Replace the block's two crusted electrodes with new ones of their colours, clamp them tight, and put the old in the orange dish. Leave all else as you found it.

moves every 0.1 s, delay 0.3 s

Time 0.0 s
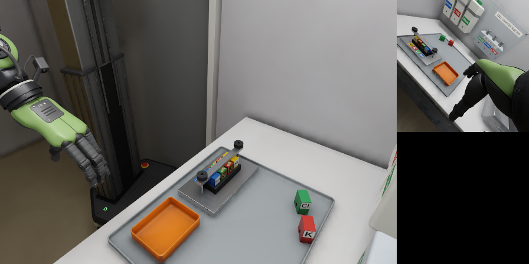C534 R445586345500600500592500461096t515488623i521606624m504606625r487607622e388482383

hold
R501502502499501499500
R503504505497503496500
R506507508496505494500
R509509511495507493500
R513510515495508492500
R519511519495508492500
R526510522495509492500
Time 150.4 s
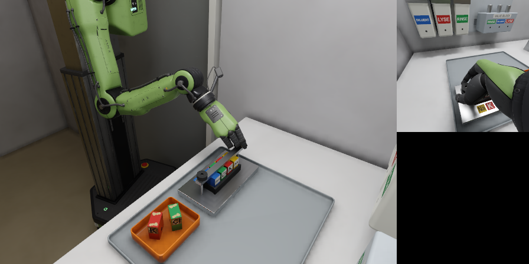C534 R530612402551584518533500406016t516528624i515574626m506543574r490541566e433602439

R503500479498501506500t499499500i500487498
R517499474i500489498
R521500487500500500500i500498500
R519501499502500496500i500502501
R519501497501500496500t505507500i500503501
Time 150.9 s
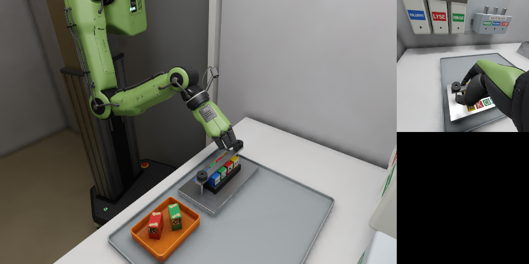C534 R528612396544589514532499405017t514524624i515567625m506543574r490541566e434601434

R512501502501500496500t505509499
R496502520502499494500t504512499i500501500
R482501526t502510499
R478499513500500501500t500502500
R481498501499500504500t499498500
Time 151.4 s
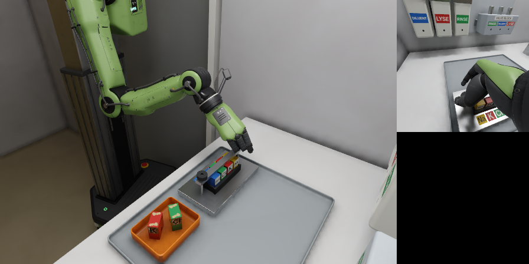C534 R535613397548586517533500406019t516522625i515569625m506543574r490541566e438600435

R481500502499500504500t498497500i499492499
R485500502499500503500i500489498
R496500494499501503500t499499500i500487498
R510499489i501488498
R518500491500500500500i501492499
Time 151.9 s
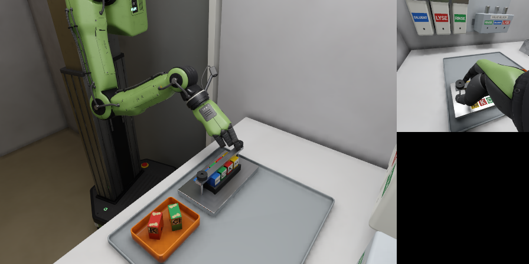C534 R525613402547586517533500406020t515525624i514577626m506543574r490541566e430603438

R515501496500500498500
Ri501497500
hold
R500499501500500500500i500499500
Ri500499500
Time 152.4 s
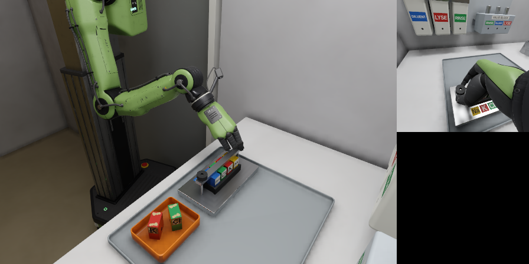C534 R529613398547587516533500406015t515525624i515566625m506543574r490541566e433602436

R502500501i499500500
R504500503501500499500
R506500506501500497500i499501500
R504500511502499496500i500501500
R498501513502499497500i500501500
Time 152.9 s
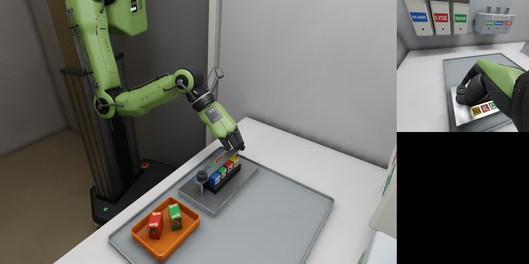C534 R530613399548586517533500406015t515525624i515567625m506543574r490541566e434602436

R491500506500500500500
R485500499498500504500
R480500500i500492499
R481500501499501504500i500489498
R495500487498501505500i500486498
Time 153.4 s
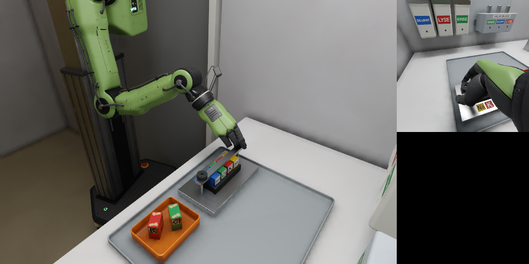C534 R530612402550585518534500406020t515525624i515576626m506543574r490541566e433603439

R513499473497501506500i501486498
R521500480499501502500i501493499
R520501495501500497500i500502500
R518501499501500496500t504505500i500504501
R516501498501500496500t505508500i499504501
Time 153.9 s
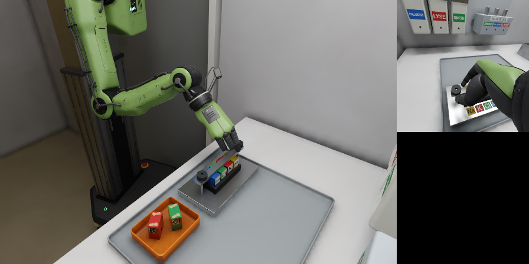C534 R528612395543589514533499405017t514522624i515565624m506543574r490541566e433601434

R503502512502500495500t505511499
R486502526503499495500t503512499i500501500
R478500520501500499500t501505499i500501500
R480498505499500503500t499499500
R481500501t498497500
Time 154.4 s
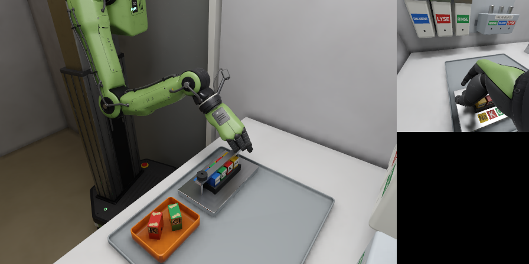C534 R534613399549585518533500406016t516525624i515568625m506543574r490541566e438601436

R482500500499500503500i500489499
R496499487498501505500i500487498
R513499473497501506500i501486498
R522500480499500502500i500494499
R520502495501500497500i500501500
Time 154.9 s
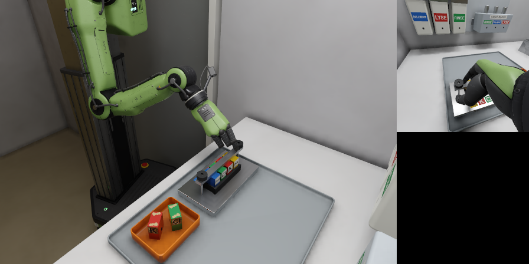C534 R524613401547587516533500406019t515525624i515575626m506543574r490541566e429603438

R518501499i500504501
R516501498501500496500t505509500
R503501513502500495500t504511499
R486502526503499495500t503512499
R478500519501500499500t501505499
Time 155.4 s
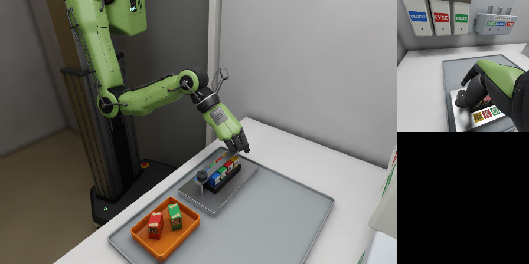C534 R533612396546587516533500406025t513516625i515568625m506543574r490541566e437600435

R480498504499500502500t499499500
R481500501499500504500
R482500503499500503500t498497500i499490498
R491500498499500503500i500487498
R504499490499500503500i501486498
